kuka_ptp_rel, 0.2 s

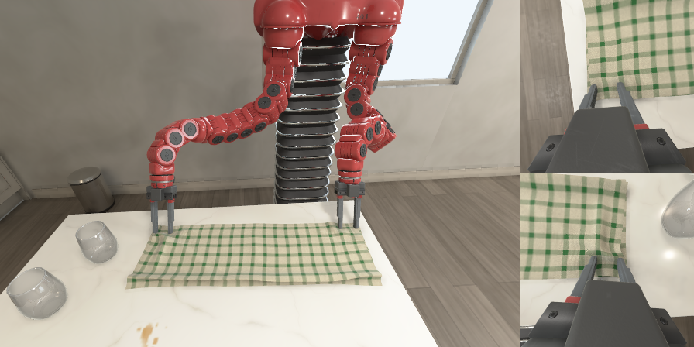R joints 21 16 24 13 51 -29 -41, 581 -596 17, 50 -6 -87, -11 -99 0, 38. L joints -40 8 28 28 42 -36 48, 603 -14 17, 44 -2 -90, -5 -100 0, 38. Torso joints 759. Camera 1119 -306 582, -82 3 -57, 5 100 -2

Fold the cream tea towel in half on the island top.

R: PTP_REL {A1 0.04, A2 0.26, A3 -0.21, A4 -0.37, A5 -0.62, A6 0.15, A7 -0.86}
R: GRIP(38.2)
L: PTP_REL {A1 0.20, A2 -0.06, A3 0.04, A4 -0.04, A5 0.08, A6 0.11, A7 -0.21}
L: GRIP(38.3)
